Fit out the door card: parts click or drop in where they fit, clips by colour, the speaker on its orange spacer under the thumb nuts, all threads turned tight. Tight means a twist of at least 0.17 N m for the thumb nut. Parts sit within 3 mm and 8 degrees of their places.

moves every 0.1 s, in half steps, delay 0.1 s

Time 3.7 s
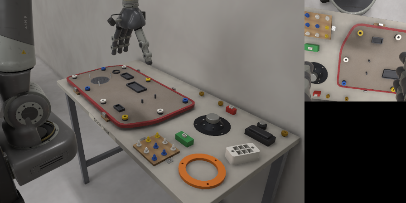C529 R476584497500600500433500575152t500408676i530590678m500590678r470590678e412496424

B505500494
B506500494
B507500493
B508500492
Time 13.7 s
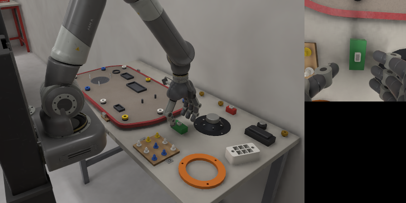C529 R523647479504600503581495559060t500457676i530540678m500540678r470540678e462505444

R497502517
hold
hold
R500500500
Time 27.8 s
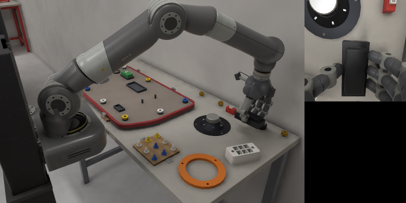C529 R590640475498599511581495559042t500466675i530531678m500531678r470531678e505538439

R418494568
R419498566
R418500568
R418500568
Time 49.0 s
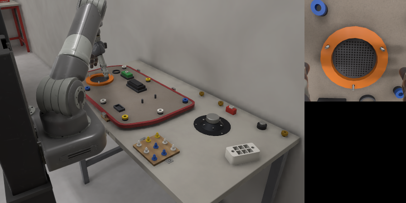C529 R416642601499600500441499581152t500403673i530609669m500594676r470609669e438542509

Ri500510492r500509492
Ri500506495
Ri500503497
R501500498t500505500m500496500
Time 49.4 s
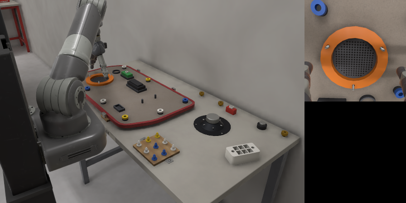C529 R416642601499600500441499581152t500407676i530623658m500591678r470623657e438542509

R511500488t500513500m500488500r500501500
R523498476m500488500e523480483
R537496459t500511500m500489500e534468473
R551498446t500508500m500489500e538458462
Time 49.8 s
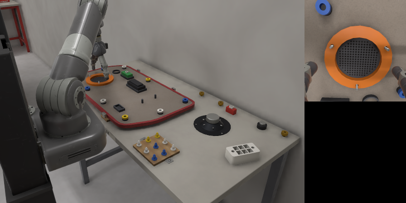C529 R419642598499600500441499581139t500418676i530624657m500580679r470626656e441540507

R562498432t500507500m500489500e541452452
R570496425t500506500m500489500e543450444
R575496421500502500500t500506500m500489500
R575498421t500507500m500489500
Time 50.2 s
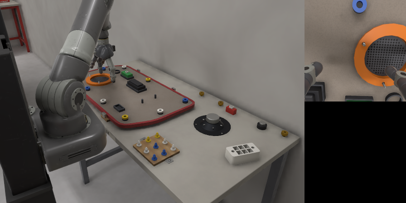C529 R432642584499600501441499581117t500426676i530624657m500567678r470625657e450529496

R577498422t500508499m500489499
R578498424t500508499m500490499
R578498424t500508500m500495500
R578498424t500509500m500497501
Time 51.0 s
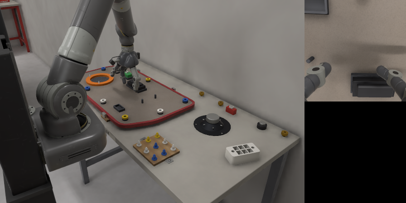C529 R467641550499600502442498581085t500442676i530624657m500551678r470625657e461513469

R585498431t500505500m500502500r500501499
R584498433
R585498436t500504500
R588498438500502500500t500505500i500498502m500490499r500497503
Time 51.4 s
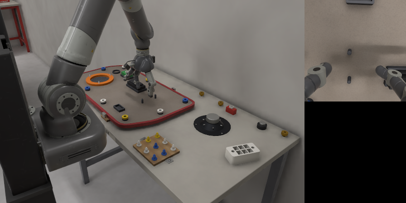C529 R486641534499600501442498582083t500444676i530625656m500550678r470625656e465510459

R590498439t500503500i500499500m500500501r500499501
R590498439m500502500
R591498441i500501499m500505500
R593498442i500503497r500502498
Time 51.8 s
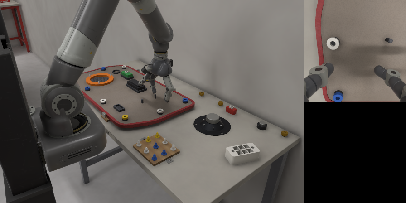C529 R506640520499600502443498582078t500447676i530622660m500548678r470624658e470510451

R593500442i500503497r500502498
R593498445i500504496
R592498447500502500500
R594498448i500505496r500503497
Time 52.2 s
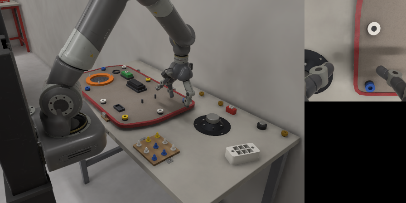C529 R526640507498600502443498582080t500447676i530620661m500550678r470623659e477512445

R594502448
R593504449
R583508455501502498500
R569512463
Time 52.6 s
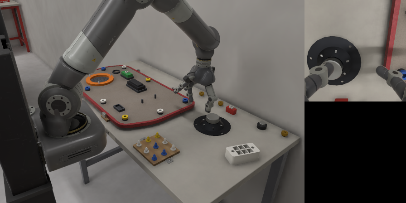C529 R547640496498600502443497582080t500447676i530624657m500550678r470623659e485518440

R547518474
R527520485
R512512495
R503504499
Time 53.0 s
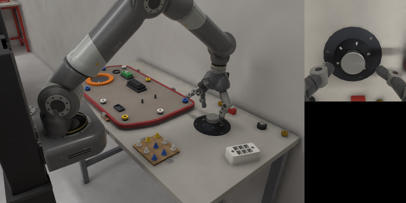C529 R559644489498600502444497583080t500447676i530625657m500550678r470623659e492523438

hold
hold
R500510500t500504500m500496500r500502498
R500522500t500505500m500495500
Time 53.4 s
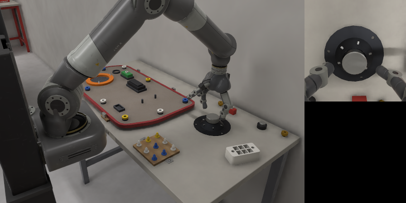C529 R559644489499600502444497583080t500447676i530625657m500550678r470623659e492523438

R500528500m500495500
R500526500t500505500m500495500e514512496
R498522499t500505500m500495500
R498516499t500505500m500495500
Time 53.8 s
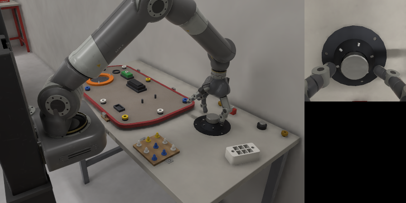C529 R559650489499600502444497583070t500452676i530625657m500545678r470622660e495526438

R500510500t500505500m500495500
Rt500505500m500495500
R500502500t500505500m500495500
Rt500506500m500495500
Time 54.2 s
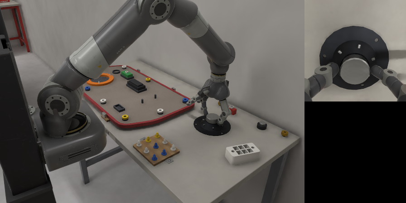C529 R559652489499600502444497583059t500457676i530625657m500540678r470621660e496527438

Rt500506500m500495500
Rt500501500m500499500
Rt500512497i500497502m500482496r500501499
R500498500t500524492i500494505m500464487r500498502
R500484500t500534487i500493506m500452478r500494505
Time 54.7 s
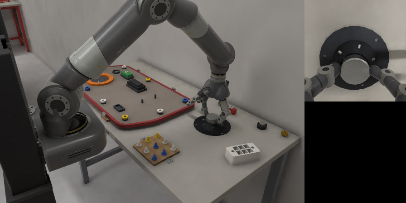C529 R559653489499600502444497583051t500461676i530623658m500535678r470621661e496527438

R499466502t500533488i500492506m500453479r500492506
R491444508t500533488i500492506m500451478r500492506
R479428516i500492506r500493505
R459428532i500492505r500493505
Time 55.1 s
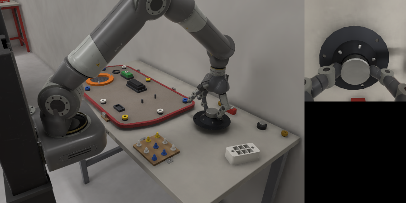C529 R558644490499600502444497583048t500463675i530614665m500535678r470612667e493524438

R438438548i500492505r500494504
R422458559i500492505
R418476564i500492505r500499500
R418488564i500492505r500499500
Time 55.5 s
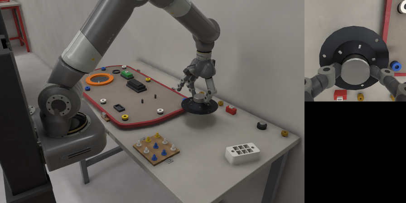C529 R543633502499600502444498583048t500463675i530605672m500535678r470606672e482515440

R416494567i500494503r500498501
R414496566i500497501r500495503
R414498566
R417496565i500498501
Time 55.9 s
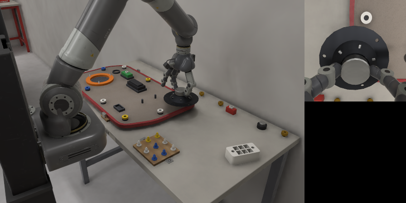C529 R524632516499600502444498583048t500463675i530597675m500535678r470603673e475512447

R415496564500504500500
R414496566500506500500
R414496566501506503500
R415496564501506503500
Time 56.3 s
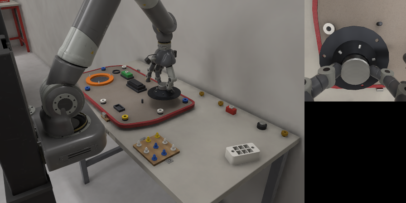C529 R505632532499600502447498585048t500463675i530596676m500535678r470601674e470511454

R415498564502508501500
R414498566500508500500
R417496565500506500500
R417496565502506501500
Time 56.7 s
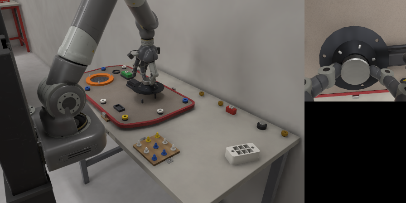C529 R486632546499600501452498588048t500463675i530596676m500535678r470601674e465512462

R415496564502508501500
R414496566502508501500
R415496564502506501500
R415496564501506498500
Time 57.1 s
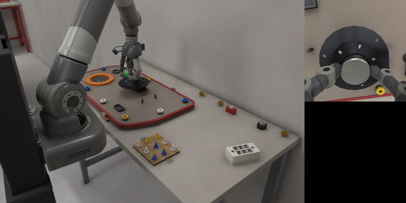C529 R467632561499600502457498590048t500463675i530596676m500535678r470601674e461515473

R415496564501508498500
R414496566502506501500
R417496565502506501500
R417496565502508501500
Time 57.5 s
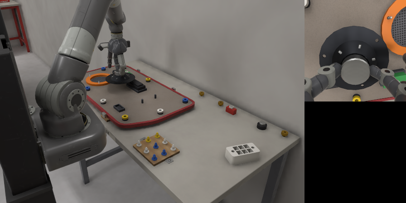C529 R448632576499600502462498593048t500463675i530596676m500535678r470601674e454520484

R415498564502508501500
R415500564502506501500
R419502562503506499500
R427506555503506499500
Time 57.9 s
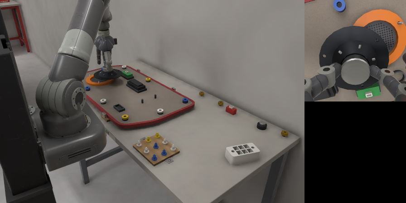C529 R429632591499600502468498595048t500463675i530596676m500535678r470601674e446528497

R439510546502504501500
R459514532502504501500
R477518519
R492510507
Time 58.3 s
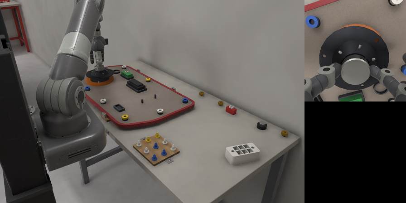C529 R417636601499600502472498596048t500463675i530596676m500535678r470601674e438537506

hold
R501494498
hold
hold
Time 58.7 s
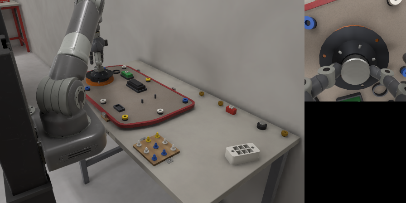C529 R417637601499600503471497596048t500463675i530596676m500535678r470601674e437538507

R499500497e507502499
R499506495503498499500
R500510496
R499510497
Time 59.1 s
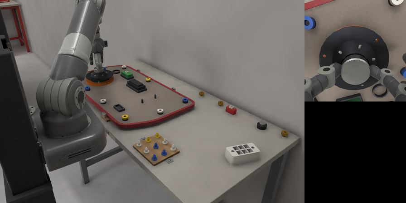C529 R417639601500600504471496596048t500463675i530596676m500535678r470601674e438538507

R500510500
R500512500
R501510498
R499506497
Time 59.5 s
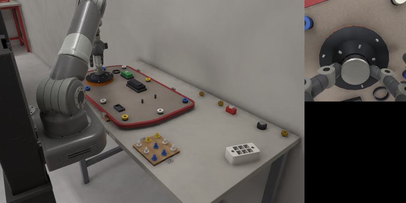C529 R417642601500600504471496595048t500463675i530596676m500535678r470601674e438539507

R501502498
R500502500
hold
hold
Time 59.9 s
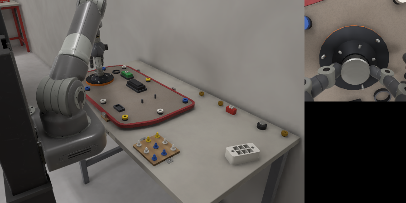C529 R417643601500600504471496596048t500463675i530596676m500535678r470601674e439540508

hold
R499498497t500525493m500461485
R501496498t500509498m500486497
Rt500499500m500501500
R500496500t500498500m500502500
R501490498t500497500m500503500
R501482498t500497500m500503500
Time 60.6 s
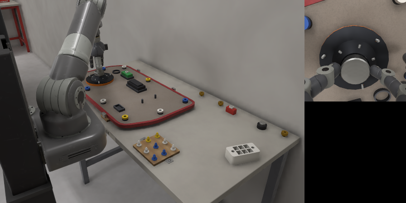C529 R417643601500600504471496595054t500460676i530596676m500538678r470601674e438540507

R498474499t500492500i500514492m500507500r500512493
R498468499t500494500i500517490m500506500r500514491
R500470500i500517490m500504500r500512492
R500476500i500516489r500513490
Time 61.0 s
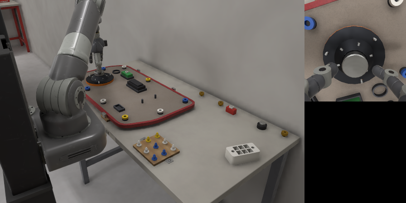C529 R417637601500600504471496596065t500455676i530608669m500543678r470611668e438538506

R500488500i500513490r500513489
Rr500511491
Ri500504496r500508493
Ri500504496r500505496
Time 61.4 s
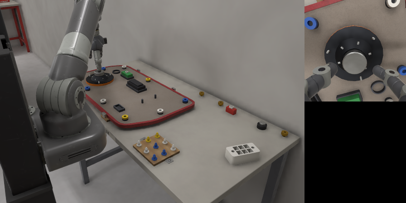C529 R417634601500600504471496595066t500454676i530621660m500544678r470621660e438537505

R504500498t500504500i500504497m500496500
R517500498t500505500m500495500
R533500498501498498500m500495500
R553502496501494498500t500505500m500495500
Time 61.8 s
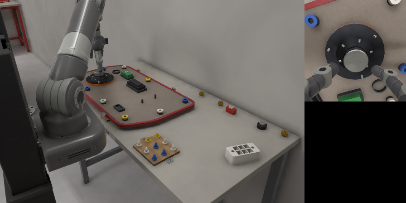C529 R419634600500600504470496595060t500457676i530624658m500541678r470625657e438537505

R568502493501492498500t500505500m500495500
R587502492501492498500t500503500m500495499
R600502490502490497500t500513498i500495504m500480495r500497503
R605502489502490497500t500504500i500499500m500494499r500499500
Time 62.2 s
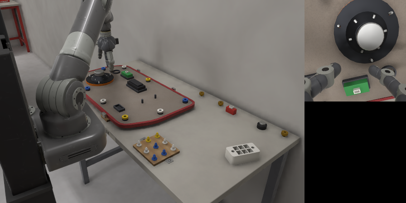C529 R436635599501600505464496593050t500461676i530624657m500535678r470625657e445535503

R605502486500490496500t500500501i500501499m500503501r500500499
R605502486500490496500t500496501r500502498
R605504486502490497500
R605504481502492497500
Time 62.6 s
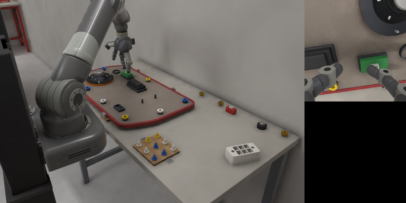C529 R460636596504600506457496590046t500464676i530625657m500533678r470625657e455534499

R604504479502492497500
R602502478502490497500m500501500
R603502476502490497500
R603504473502490497500
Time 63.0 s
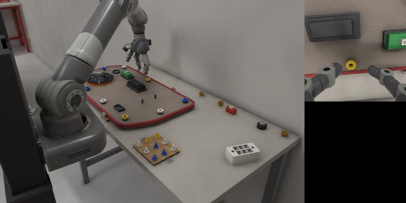C529 R483636591505600508450496586048t500463676i530625657m500534678r470625657e465535494

R603504469502490497500e547506474
R599502467502490497500e548508472
R599502464502490497500
R600504462502490497500
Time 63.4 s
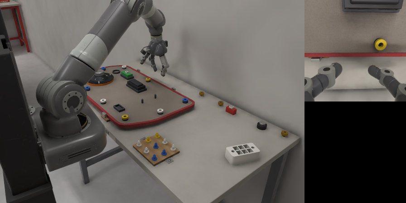C529 R506637584507599510443495582048t500463676i530625657m500535678r470625657e475536488

R598504461502490497500
R596504456502490497500
R595502455502490497500
R596502453502490497500
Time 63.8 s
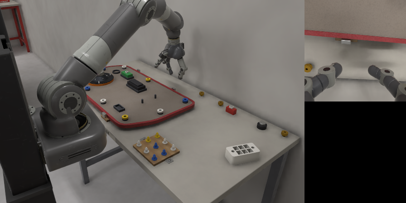C529 R528638575508599512436496577048t500463676i530625657m500535678r470625657e484538482

R596508453502490497500
R592516451502490497500
R588524454504490498500
R572534463504492498500
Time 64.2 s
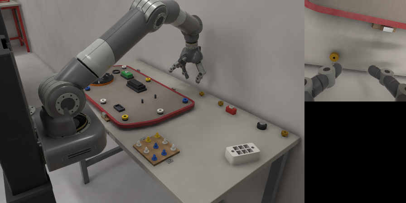C529 R549641564509599514430496571048t500463676i530625657m500535678r470625657e492542475

R554544471501496498500
R530542483501498498500
R513534494
R502520497
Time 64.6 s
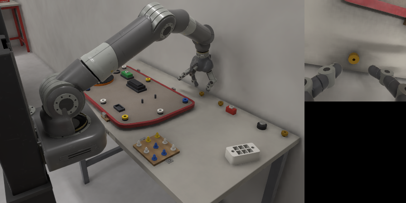C529 R559650559509598516427495568048t500463676i530625657m500535678r470625657e499548472

hold
hold
R500498500
R500500500t500504500m500496500
R500508500t500505500m500495500
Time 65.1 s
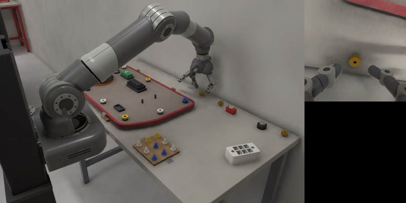C529 R559651559509598516427496569048t500463676i530625657m500535678r470625657e499549472

R499518502t500505500
R499522502t500505500m500495500
R500522500t500505500m500495500
R500518500t500505500
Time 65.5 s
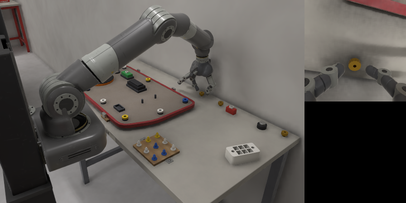C529 R559655559509598516427496569037t500469676i530625657m500529678r470625657e500551472

R500512500t500505500m500495500
R500508500t500505500m500495500
Rt500505500
R500502500t500505500m500495500
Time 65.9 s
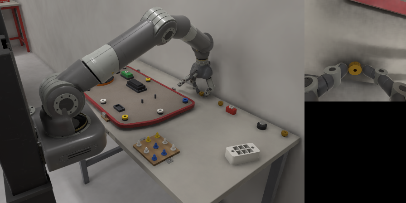C529 R559658559509598516427496569026t500474676i530625657m500523678r470625657e500552473

Rt500505500m500495500
Rt500499500m500499500
Rt500506498i500497503m500490497r500497503
Rt500513494i500493506m500480491r500493506
